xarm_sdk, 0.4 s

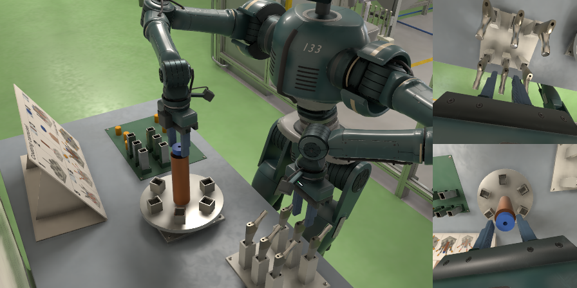R 455 -52 232, 0 0 -100, -2 100 0, 48. L 327 274 168, 1 0 -100, -11 -99 0, 33. Base. Camera 945 751 895, -50 -65 -57, -80 60 1
right.set_servo_cartesian([455.1, -52.2, 232.1, -180.0, -0.1, -178.6])
right.set_gripper_position(370)
left.set_servo_cartesian([326.8, 274.5, 168.0, -179.8, -0.5, -6.1])
left.set_gripper_position(253)
base.move(0.0, 0.0, 0.0)

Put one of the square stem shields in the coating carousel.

right.set_servo_cartesian([454.5, -54.1, 253.3, -179.9, -0.2, -178.7])
right.set_gripper_position(254)
left.set_servo_cartesian([326.5, 274.4, 167.9, -179.8, -0.5, -6.1])
base.move(-0.3, 0.0, 0.0)
